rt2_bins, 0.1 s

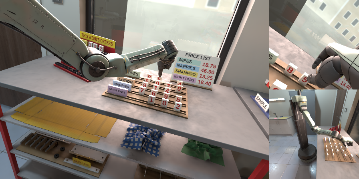R 853 97 937, 26 22 -94, 72 61 34, 11, tips 20 35 149, 20 77 151, 8 53 89, -13 48 80. Base. Camera 173 -541 1269, 55 70 -46, 82 -56 14

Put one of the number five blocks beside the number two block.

0 129 128 122 128 128 128 231 128 128 128 128 128 128 128 128 128 128 128 128 128 128 128
